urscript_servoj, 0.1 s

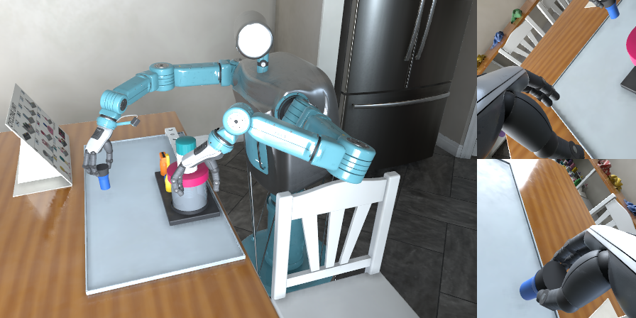R joints 107 13 -92 63 81 -54 17, 694 -16 115, 1 0 -100, 81 59 0, 35, tips 15 21 124, 21 71 126, 4 71 125. L joints 137 86 -100 121 91 -73 19, 481 362 218, -1 0 -100, -96 30 1, 74, tips 15 -2 125, 21 -91 126, 4 -91 125. Torso joints 167. Base. Camera 728 1234 804, -33 -81 -49, -92 38 0
servoj([1.8664, 0.2327, -1.5981, 1.0988, 1.4220, -0.9386, 0.2960]) # right
rq_move(161) # right
set_thumb([0.015, 0.021, 0.124]) # right
set_index([0.021, 0.071, 0.126]) # right
set_middle([0.004, 0.071, 0.125]) # right
servoj([2.3989, 1.5071, -1.7529, 2.1067, 1.5954, -1.2695, 0.3302]) # left
rq_move(58) # left
set_thumb([0.015, -0.002, 0.125]) # left
set_index([0.021, -0.091, 0.126]) # left
set_middle([0.004, -0.091, 0.125]) # left
set_torso([0.167])
set_base([0.000, 0.000, 0.0000])

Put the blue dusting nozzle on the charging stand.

servoj([1.9213, 0.3302, -1.6385, 1.3716, 1.3584, -0.9645, 0.5049]) # right
rq_move(199) # right
set_thumb([0.016, 0.026, 0.123]) # right
set_index([0.021, 0.066, 0.125]) # right
set_middle([0.004, 0.069, 0.124]) # right
servoj([2.3953, 1.5068, -1.7560, 2.1067, 1.5922, -1.2655, 0.3305]) # left
rq_move(57) # left
set_thumb([0.015, -0.001, 0.125]) # left
set_torso([0.168])
set_base([0.000, 0.000, -0.0001])
